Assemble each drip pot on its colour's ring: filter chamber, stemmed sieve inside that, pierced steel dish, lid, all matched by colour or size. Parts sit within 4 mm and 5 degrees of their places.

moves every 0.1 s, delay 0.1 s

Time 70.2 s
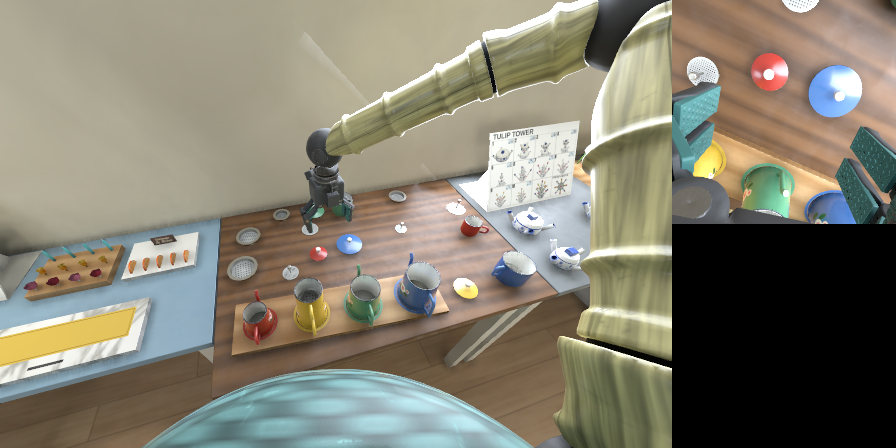C545 R494629387500600499592500539107e589512344

R510502552501495500500e501520511
R510505552501495500500e498521512
R510510551501495500500e495523513
R510518549501495500500e492526515
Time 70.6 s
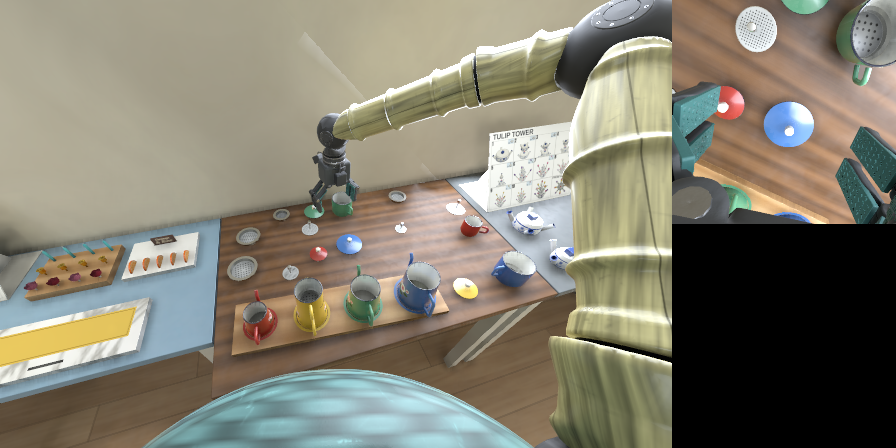C545 R499632410500600499589500546107e589522349

R509525547501495500500e490529516
R508530545502495500500e488532516
R507531542502495500500e488533515
R506528536501496500500e488530513
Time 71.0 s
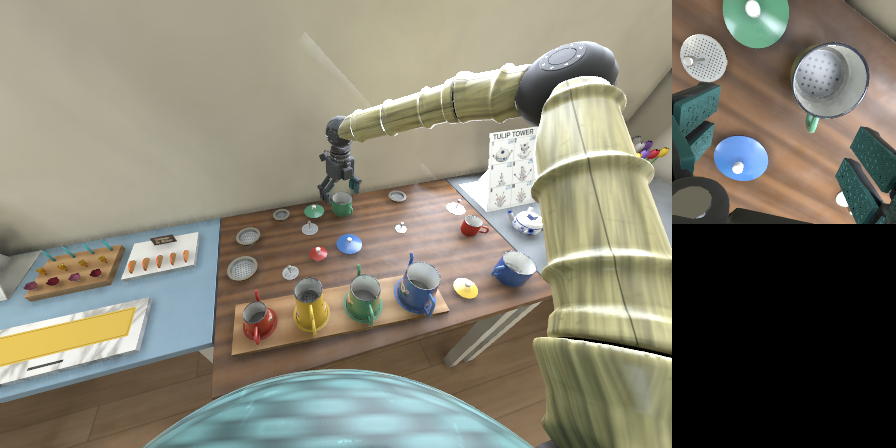C545 R504644430500600499585500553107e584536356

R505523528501497500500e489523510
R502515517e493515506
R500506508
R499501502
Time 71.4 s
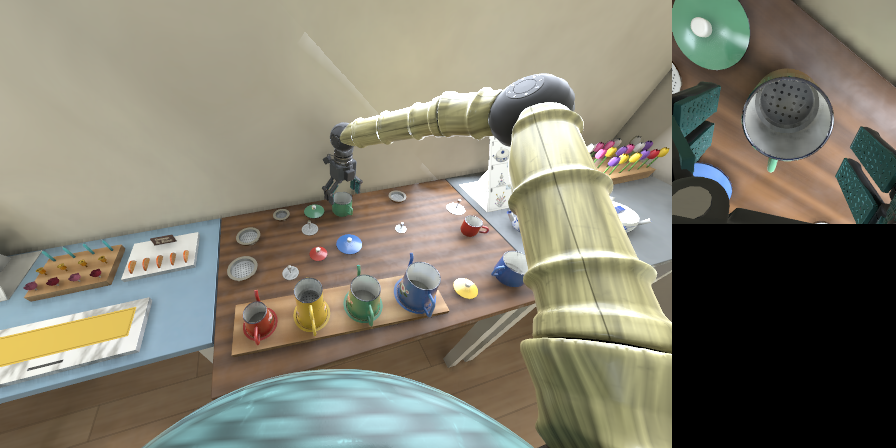C545 R506651438500600499583500555107e581544359

hold
hold
hold
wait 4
R499502500500499500500
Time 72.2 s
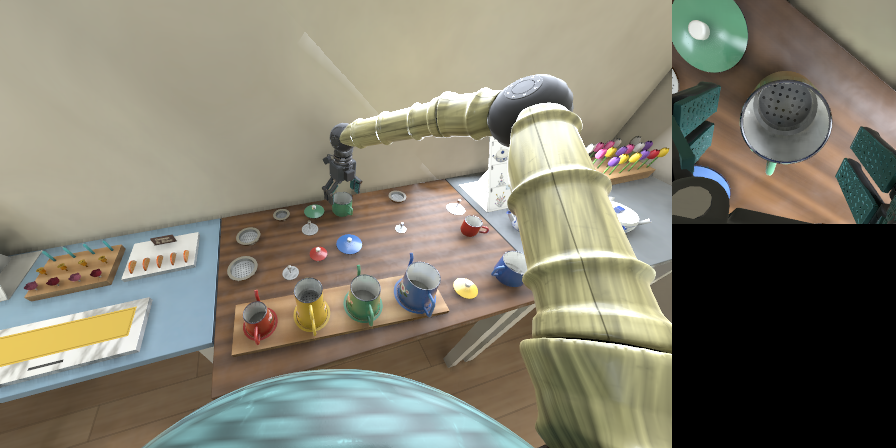C545 R506651438500600500583500555107e581544359

R499505501
R500511501500499500500
R500514501
R500512501
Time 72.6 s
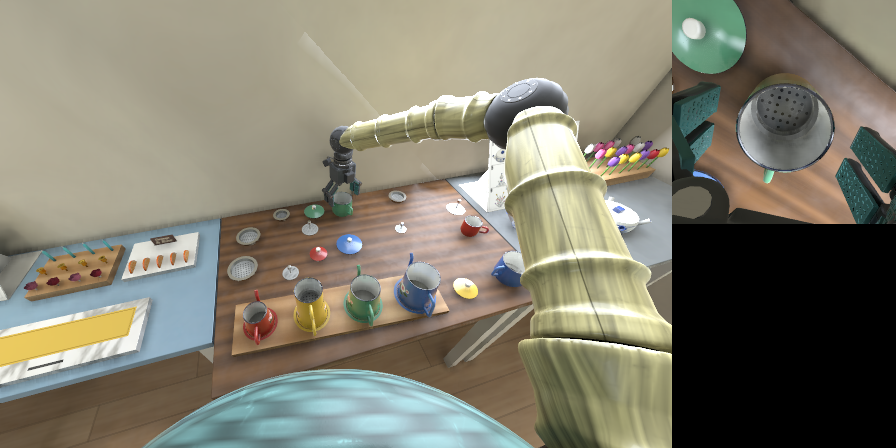C545 R505655439500600500582500557107e580546360

R500507500
R500503499
hold
hold
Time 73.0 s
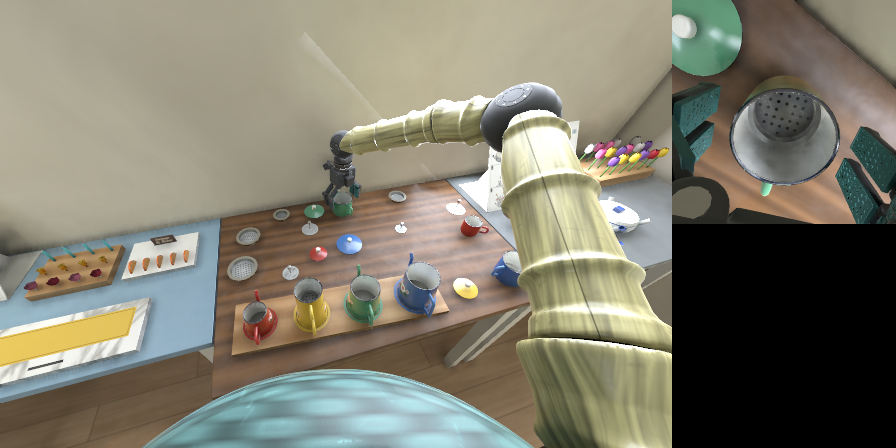C545 R506657439500600500582500557107e580547360

R500500500501500500460
R499500500501500500460
R499499500500500500460
R500499500500500500460
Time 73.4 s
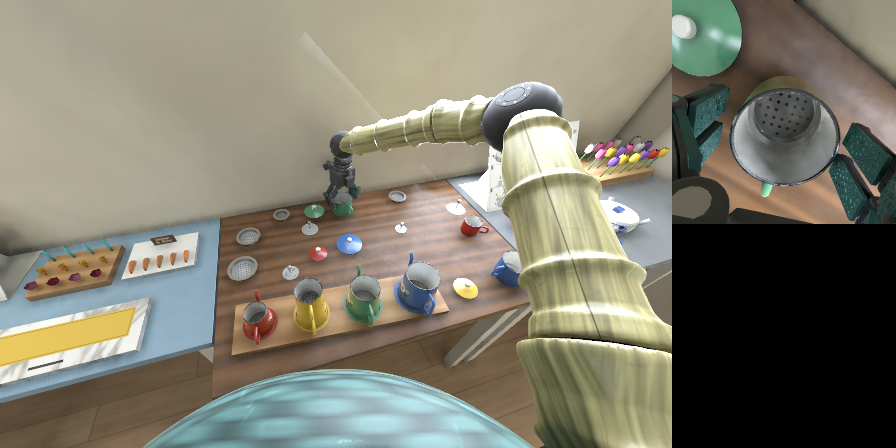C545 R505657439500600500582500557078e580547360

R500500500500500500460
R500500500500500500490
R500500500500500500490
R500500500500500500490
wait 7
R500501500
hold
hold
R500498500
R500494499e503499499
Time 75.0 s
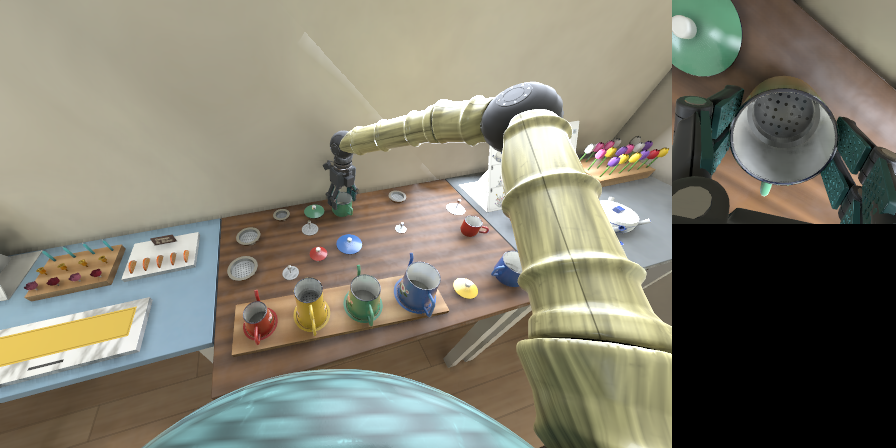C545 R506657439500600500582500557078e580547360

R501483494e508491496
R502473487500501500500e510480493
R503464478500503500500e515470488
R503460470499504500500e518467485
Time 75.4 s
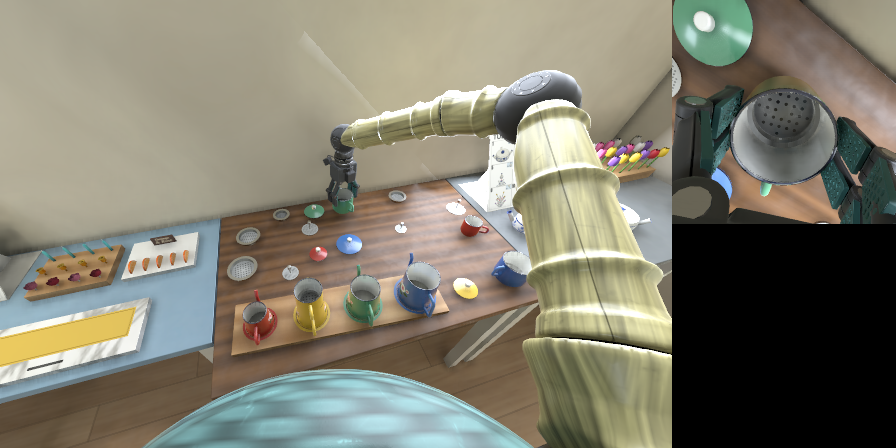C545 R506647433500600501584500555078e585538357

R504461464499504500500e520467483
R505465461499504500500e521468481
R505469458499505500500e520469480
R506474456499505500500e520472480
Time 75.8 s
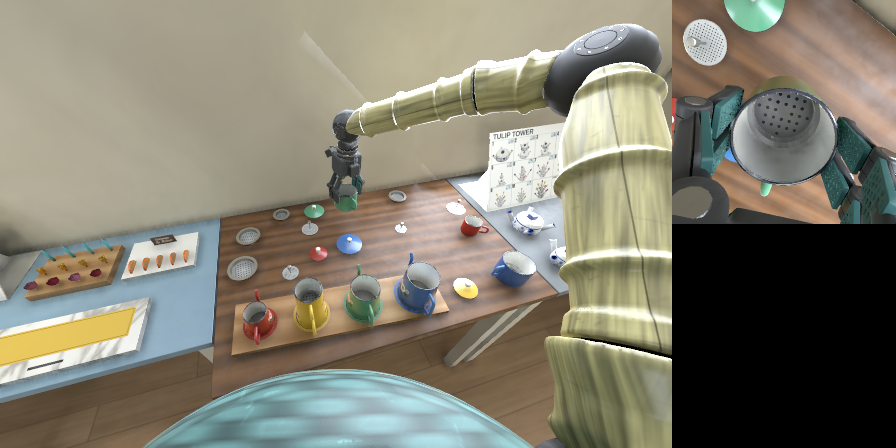C545 R508631417500600501587500549078e594523348

R506483452499506500500e520476480
R506491450499506500500e518479481
R507496449499506499500e516481482
R506498449499506499500e515483483
